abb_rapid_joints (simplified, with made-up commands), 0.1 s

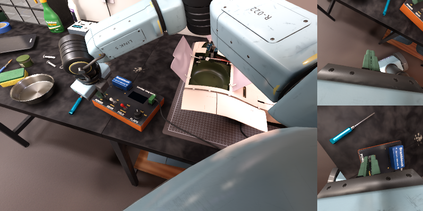R joints 95 18 -111 91 -106 71 50, 522 -77 917, 33 -11 -94, 43 -87 25, 8. L joints 52 52 -47 135 -118 95 32, 393 189 999, 39 -17 -90, -57 -82 -9, 0. Torso joints 293. Camera 86 -41 1320, 54 -34 -77, -53 -85 0
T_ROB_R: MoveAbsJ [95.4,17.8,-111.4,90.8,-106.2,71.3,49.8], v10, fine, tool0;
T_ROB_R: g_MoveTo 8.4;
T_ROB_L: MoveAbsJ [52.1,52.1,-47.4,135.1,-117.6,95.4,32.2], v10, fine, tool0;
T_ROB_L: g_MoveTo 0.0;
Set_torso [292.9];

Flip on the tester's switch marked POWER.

T_ROB_R: MoveAbsJ [93.8,22.2,-108.1,90.4,-101.7,67.1,45.0], v200, fine, tool0;
T_ROB_R: g_MoveTo 0.0;
T_ROB_L: MoveAbsJ [52.1,52.1,-47.4,135.2,-117.6,95.5,32.2], v10, fine, tool0;
T_ROB_L: g_MoveTo 5.0;
